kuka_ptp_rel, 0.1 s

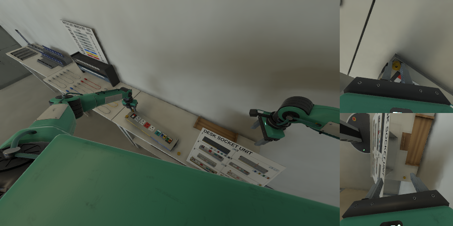R joints 101 69 -118 126 -97 74 -36, 445 -333 342, 0 0 -100, 100 5 0, 79. L joints 53 46 -84 57 79 -58 -163, 617 473 56, 0 0 -100, 8 -100 0, 24. Torso joints 876. Base. Head 14 55. Camera 125 18 856, 55 14 -82, 24 -97 0

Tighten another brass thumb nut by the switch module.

L: PTP_REL {A1 -0.01, A2 0.00, A3 0.02, A4 0.00, A5 -0.02, A6 -0.01, A7 0.25}
L: GRIP(13.8)
